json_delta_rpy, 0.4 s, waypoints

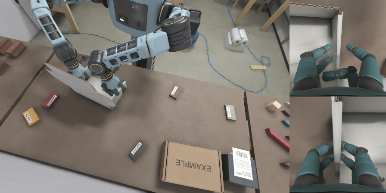R 483 -132 827, 1 0 -100, -1 100 0, 4, tips 19 -11 131, 19 9 131, -19 9 131, -19 -11 131. L 484 106 876, -1 21 -98, -2 98 21, 34, tips 19 29 131, 19 -22 130, -19 -23 130, -19 -21 82. Base. Camera 728 349 1489, -43 -15 -89, -43 90 6

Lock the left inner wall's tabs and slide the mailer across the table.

{"right": {"position": {"x": 35.9, "y": -6.7, "z": -1.4}, "rotation": {"roll": 0.0, "pitch": 0.5, "yaw": -0.5}, "grip": 0.00, "thumb": {"thumb_x": 0.0, "thumb_y": 7.7, "thumb_z": -3.0}, "index": {"index_x": 0.0, "index_y": -17.4, "index_z": -8.5}, "middle": {"middle_x": 0.0, "middle_y": -16.0, "middle_z": -7.7}, "ring": {"ring_x": 0.0, "ring_y": 11.2, "ring_z": -5.0}}, "left": {"position": {"x": 24.4, "y": 21.7, "z": 42.4}, "rotation": {"roll": -11.7, "pitch": 0.2, "yaw": -0.5}, "grip": 0.26, "thumb": {"thumb_x": 0.0, "thumb_y": -6.0, "thumb_z": 0.0}, "index": {"index_x": 0.0, "index_y": -0.1, "index_z": 0.5}, "middle": {"middle_x": 0.0, "middle_y": 0.1, "middle_z": -0.1}, "ring": {"ring_x": 0.0, "ring_y": -1.1, "ring_z": 2.4}}, "base": {"forward": 0.0, "left": 0.1, "turn_left": 0.0}}
